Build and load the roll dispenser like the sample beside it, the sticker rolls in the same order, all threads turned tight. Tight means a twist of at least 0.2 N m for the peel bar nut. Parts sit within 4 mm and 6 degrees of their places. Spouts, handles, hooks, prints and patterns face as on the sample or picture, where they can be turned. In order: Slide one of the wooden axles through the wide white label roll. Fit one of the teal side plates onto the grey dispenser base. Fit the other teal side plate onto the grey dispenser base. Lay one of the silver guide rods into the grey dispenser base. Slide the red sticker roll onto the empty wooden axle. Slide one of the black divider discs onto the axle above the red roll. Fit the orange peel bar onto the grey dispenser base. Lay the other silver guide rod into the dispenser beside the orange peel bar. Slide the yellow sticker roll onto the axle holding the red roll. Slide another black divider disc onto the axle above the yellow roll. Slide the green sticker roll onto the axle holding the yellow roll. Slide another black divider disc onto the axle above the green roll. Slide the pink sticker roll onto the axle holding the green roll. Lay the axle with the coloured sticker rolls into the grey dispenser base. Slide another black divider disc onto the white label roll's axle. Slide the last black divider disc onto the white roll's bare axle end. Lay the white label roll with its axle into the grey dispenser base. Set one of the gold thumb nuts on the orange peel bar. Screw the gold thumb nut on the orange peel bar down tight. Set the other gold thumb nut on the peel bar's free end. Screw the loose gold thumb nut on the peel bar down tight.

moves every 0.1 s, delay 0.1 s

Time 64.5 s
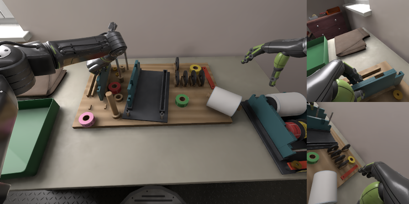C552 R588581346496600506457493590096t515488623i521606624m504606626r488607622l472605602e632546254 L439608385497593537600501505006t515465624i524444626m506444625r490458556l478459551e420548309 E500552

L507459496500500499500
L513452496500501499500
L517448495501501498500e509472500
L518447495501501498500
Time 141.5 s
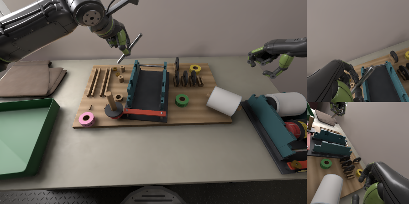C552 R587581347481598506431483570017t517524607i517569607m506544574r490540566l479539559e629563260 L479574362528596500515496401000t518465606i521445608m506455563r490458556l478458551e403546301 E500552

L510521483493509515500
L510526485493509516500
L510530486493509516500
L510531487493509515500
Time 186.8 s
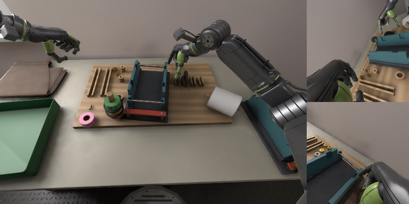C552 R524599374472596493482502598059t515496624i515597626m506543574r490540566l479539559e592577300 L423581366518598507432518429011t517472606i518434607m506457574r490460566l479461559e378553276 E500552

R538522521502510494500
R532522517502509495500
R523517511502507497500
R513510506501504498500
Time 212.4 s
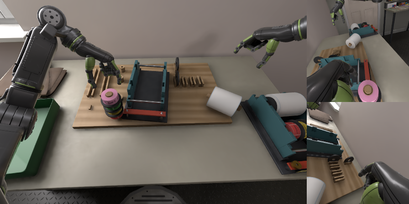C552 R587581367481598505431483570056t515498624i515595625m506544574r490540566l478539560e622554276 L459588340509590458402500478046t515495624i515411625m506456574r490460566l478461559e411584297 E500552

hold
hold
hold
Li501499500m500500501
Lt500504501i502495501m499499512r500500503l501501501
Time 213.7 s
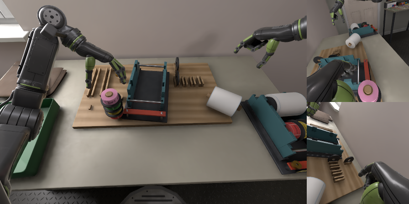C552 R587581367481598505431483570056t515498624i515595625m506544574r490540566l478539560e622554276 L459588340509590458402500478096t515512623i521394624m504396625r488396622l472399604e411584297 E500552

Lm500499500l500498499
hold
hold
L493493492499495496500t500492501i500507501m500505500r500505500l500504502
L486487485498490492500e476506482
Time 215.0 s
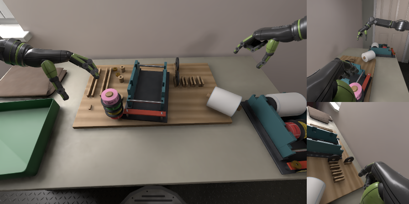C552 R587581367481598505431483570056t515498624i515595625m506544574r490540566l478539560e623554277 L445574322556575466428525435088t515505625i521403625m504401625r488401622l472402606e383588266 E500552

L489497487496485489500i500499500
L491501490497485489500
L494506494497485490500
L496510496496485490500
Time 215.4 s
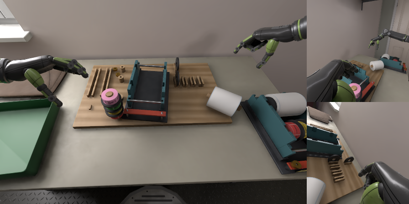C552 R587581367481598505431483570056t515498624i515595625m506544574r490540566l478539560e623554277 L442573319574563478450531420088t515505625i521401625m504401625r488401622l472402606e380593250 E500552

L499515499496485489500
L501519502497485489500
L503524505497485489500
L504526507497485490500
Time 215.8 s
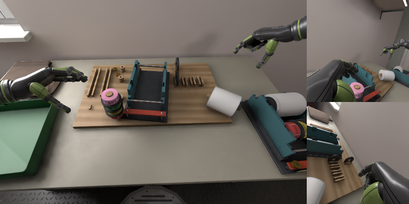C552 R587581367482598505431483570056t515498624i515595625m506544574r490540566l478539560e622554277 L443581321587549494475533409088t515505625i521402625m504401625r488401622l472402606e386603237 E500552

L506528507497485490500
L506528508497485489500
L507529508496485489500
L507529508496485490500
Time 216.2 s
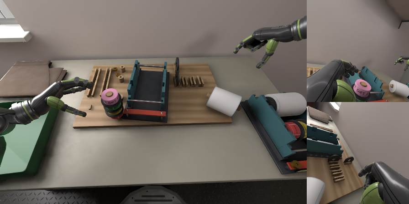C552 R587581367482598505431483570056t515498624i515595625m506544574r490540566l478539560e622554277 L446593325593535512501530405088t515505625i521402625m504401625r488401622l472402606e397613227 E500552

L507529508497485490500
L507528508497485490500
L506526507497486490500
L505522506497488492500
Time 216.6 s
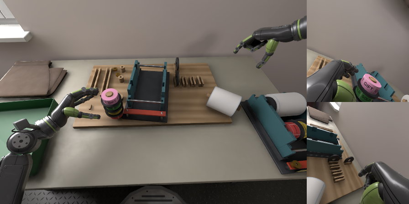C552 R587581367482598505431483570056t515498624i515595625m506544574r490540566l478539560e622554277 L449605330592521532527524407088t515505625i521402625m504401625r488401622l472402606e411621219 E500552

L503514504498493495500
hold
hold
hold
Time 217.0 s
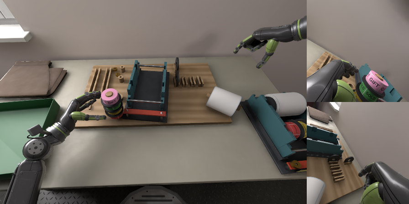C552 R587581367481598505431483570056t515498624i515595625m506544574r490540566l478539560e622554277 L450609331591518537533521408088t515505625i521402625m504401625r488401622l472402606e415622217 E500552

L507504502
L514509505500499500500
L517512507
L518512507
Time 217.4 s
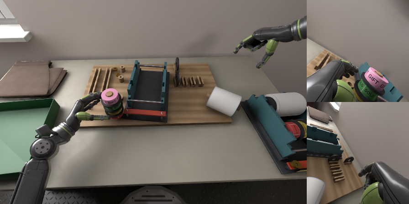C552 R587581367482598505431483570056t515498624i515595625m506544574r490540566l478539560e622554277 L454611333591518538534521408088t515505625i521402625m504401625r488401622l472402606e417623218 E500552

L515510506
L510506504
L505503501
hold
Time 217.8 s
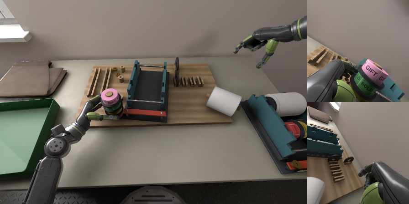C552 R587581367481598505431483570056t515498624i515595625m506544574r490540566l478539560e622554277 L460615335591518538534521408088t515505625i521402625m504401625r488401622l472402606e422625220 E500552

hold
hold
Lt500497499i500505500m500505500r500504500l500504502
hold
Lt500497499i500505500m500505500r500504500l500504502
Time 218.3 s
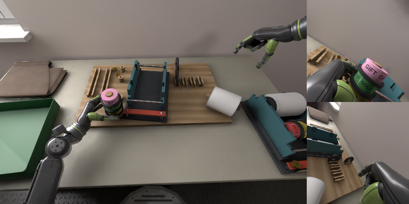C552 R587581367481598505431483570056t515498624i515595625m506544574r490540566l478539560e622554277 L460616335591518538534521408083t515503625i521405625m504404625r488403622l472405607e422625220 E500552

Lt500495500i500505500m500505500r500504500l500504502
Lt500494500i500505500m500505500r500505500l500504501
Lt500494500i500505500m500505500r500505500l500505501
Lt500495500i500505500m500505500r500505500l500504500
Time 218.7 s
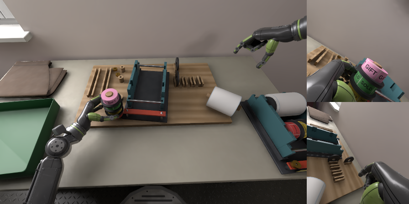C552 R587581367481598505431483570056t515498624i515595625m506544574r490540566l478539560e622554277 L460616335591518538534521408072t515497624i521411625m504410625r488408622l473412609e422625220 E500552

Lt500494500i500501500m500505500r500505500l500501499
Lt500495500i500499500m500505500r500505500l500499499
Lt500495500m500505500r500505500l499497498
Lt500495500m500505500r500505500l499497498
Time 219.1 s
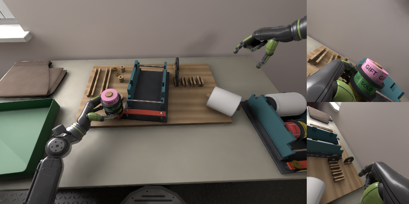C552 R587581367481598505431483570056t515498624i515595625m506544574r490540566l478539560e622554277 L460616335591518538534521408061t515491624i521411625m504417625r488415622l474418611e422625220 E500552

Lt499500500m500505500r500505500l499496498
Lt500501500m500505500r499500500l499492498
Lm500505500r500499500
Lt500490499i500505500m500502499r500501500
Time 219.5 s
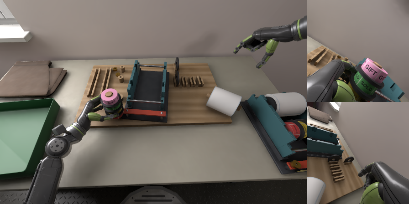C552 R587581367481598505431483570056t515498624i515595625m506544574r490540566l478539560e622554277 L460616335591518538534521408059t515491624i521411625m504422626r487417622l473412610e422625220 E500552

Lt501479498i500510500m500504499r500502500
Lt502472495i500514499m500506498r500503500
Lt502474496i500513500m500508498r500504499l500501500
Lt501474495i500515499m500510498
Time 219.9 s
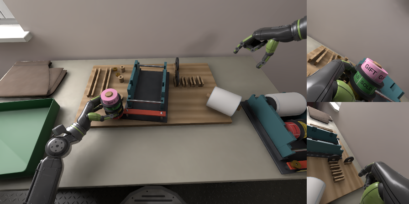C552 R587581367481598505431483570056t515498624i515595625m506544574r490540566l478539560e622554277 L460616335591518538534521408054t515486624i521413625m504421625r488418622l472410609e422625220 E500552

hold
Li500515499l500502500
hold
hold
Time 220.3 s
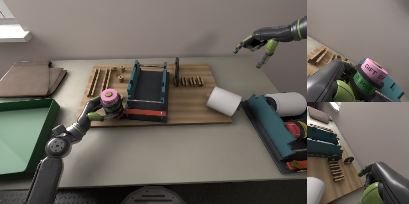C552 R587581367481598505431483570056t515498624i515595625m506544574r490540566l478539560e622554277 L460616335591518538534521408054t515487624i521414625m504422625r487419621l473413609e422625220 E500552

hold
Lr500503500l500501500
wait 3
Li500512500l498508501
Ll498510502
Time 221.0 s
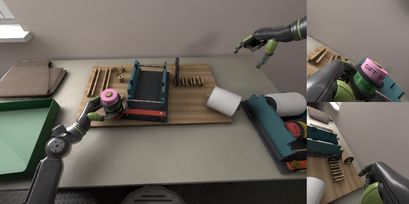C552 R587581367481598505431483570056t515498624i515595625m506544574r490540566l478539560e622554277 L460616335591518538534521408054t515487624i521414625m504422625r487419621l472416610e422625220 E500552

Ll499510501
Ll499510500
Ll500510500
L499499500l500510499
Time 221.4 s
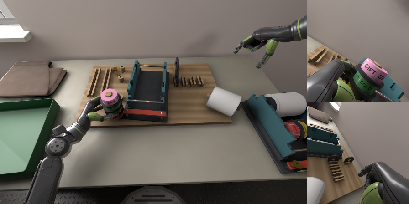C552 R587581367481598505431483570056t515498624i515595625m506544574r490540566l478539560e622554277 L460616335591518538534521408054t515487624i521414626m504422625r487419621l470429611e422625220 E500552

Ll501510499
Ll502509498
hold
Ll504508498
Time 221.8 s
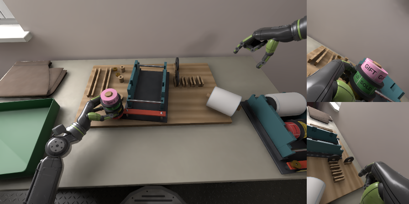C552 R587581367481598505431483570056t515498624i515595625m506544574r490540566l478539560e622554277 L460616335591518538534521408054t516487624i521414626m504422625r487419621l470438610e422625220 E500552

Ll504508498
hold
Ll504508497
L500498498
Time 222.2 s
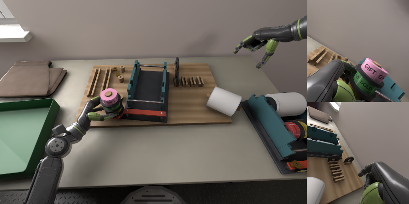C552 R587581367481598505431483570056t515498624i515595625m506544574r490540566l478539560e622554277 L460616335591518538534521408054t516487624i521414626m504423625r487420621l471441609e422625220 E500552

L500494498t499473495r500501500l504507498
L500490499
L500491499
hold
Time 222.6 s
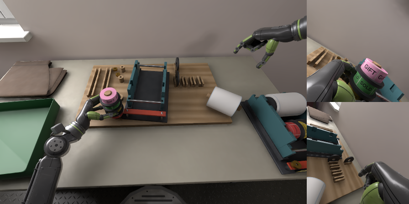C552 R587581367482598505431483570056t515498624i515595625m506544574r490540566l478539560e622554277 L460614335591519538534521408054t516488625i521415626m504423625r487420621l471441609e421625221 E500552

hold
L500493499
L499488498
L495489497501500501500
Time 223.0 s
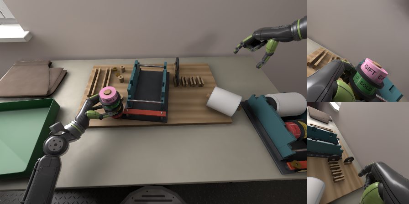C552 R587581367482598505431483570056t515498624i515595625m506544574r490540566l478539560e622554277 L460611335591518538534521408054t516488625i521415626m504423625r487420621l471443609e420625221 E500552

L491494496501500502500
L492496497
hold
hold
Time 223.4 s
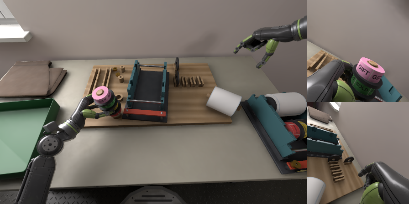C552 R587581367481598505431483570056t515498624i515595625m506544574r490540566l478539560e622554277 L457610334590520538533522408054t516487625i521415626m504423625r487420621l472445608e418624220 E500552

Ll502503499
L499499499500500501500
L499500499498500506500
L500500499496500511500
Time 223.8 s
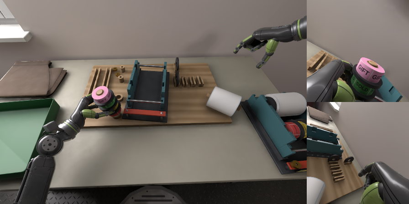C552 R587581367481598505431483570056t515498624i515595625m506544574r490540566l478539560e622554277 L457610334590524537532522408054t515487625i521415626m504423625r487420621l472445608e417624221 E500552

L500500499495500512500
L499500499495500512500
L499501500497500508500
L499502500
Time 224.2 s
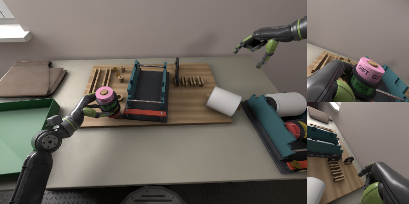C552 R587581367481598505431483570056t515498624i515595625m506544574r490540566l478539560e622554277 L457611334584540536529521407053t516487625i521415626m504422625r487420621l472446608e414623223 E500552

L499504499
L499505499
L499505499499500500500
hold
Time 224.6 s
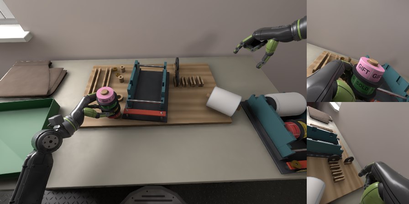C552 R587581367481598505431483570056t515498624i515595625m506544574r490540566l478539560e622554277 L457613334584540535529521407053t517487625i521415626m504422625r487420621l473446608e414623223 E500552

hold
hold
hold
hold
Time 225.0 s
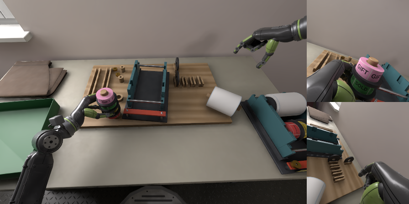C552 R587581367481598505431483570056t515498624i515595625m506544574r490540566l478539560e622554277 L457613334584541535529521407053t516487625i521415626m504422625r487420621l473446608e414623223 E500552

hold
hold
hold
hold
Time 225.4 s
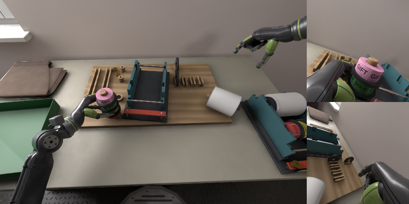C552 R587581367481598505431483570056t515498624i515595625m506544574r490540566l478539560e622554277 L457613334584541535529521407053t516487625i521415626m504422625r487420621l472446608e415623223 E500552

L499490499
L500481500
L502473502502503505500
L505470504503507510500
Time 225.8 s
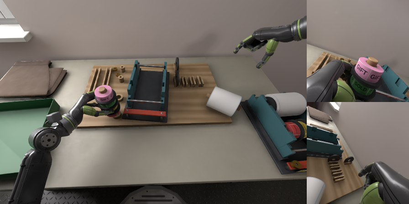C552 R587581367481598505431483570056t515498624i515595625m506544574r490540566l478539560e622554277 L457608335584541535528521406053t516487625i521415626m504422625r487420621l472446608e414623224 E500552

L507469506503510512500
L508470507504511514500
L509472507504511515500
L510475506504511515500
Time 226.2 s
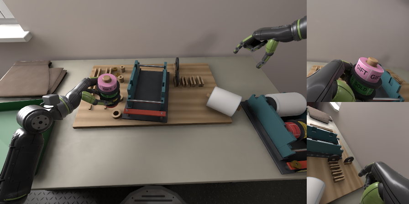C552 R587581367482598505431483570056t515498624i515595625m506544574r490540566l478539560e622554277 L461595338578558524506531405053t516487625i521415626m504422625r487420621l472446608e403617243 E500552

L510479506504511514500
L509482506504511515500
L509486506504511515500
L510489506504511514500
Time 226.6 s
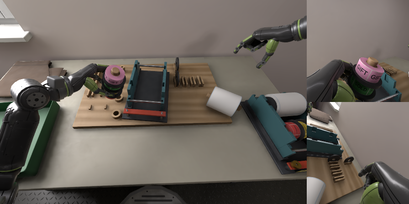C552 R587581367482598505431483570056t515498624i515595625m506544574r490540566l478539560e622554277 L465589340566573515483535408053t516487625i521415626m504422625r487420621l472446608e397609259 E500552

L510492506504511514500
L510494506504511515500
L510495506504511515500
L511496506504510515500
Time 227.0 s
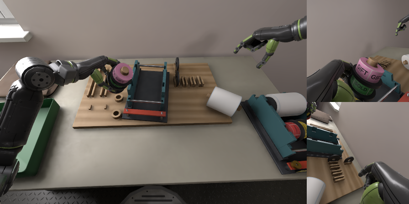C552 R587581367482598505431483570056t515498624i515595625m506544574r490540566l478539560e622554277 L469587343550586510460533414053t516487625i521415626m504422625r487420621l472446608e397601272 E500552

L513497507503509516500
L514497508502507517500
L515496508502504518500
L517496508501500518500
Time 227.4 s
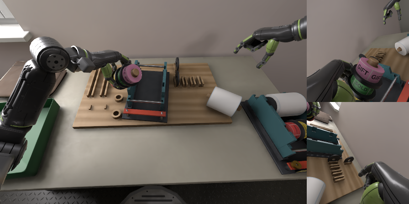C552 R587581367482598505431483570056t515498624i515595625m506544574r490540566l478539560e622554276 L475587347527596508444523420053t516487625i521415626m504422625r487420621l472446608e402593285 E500552

L517497509500496517500
L517498510499492517500
L517499510499490516500
L518501510499489515500
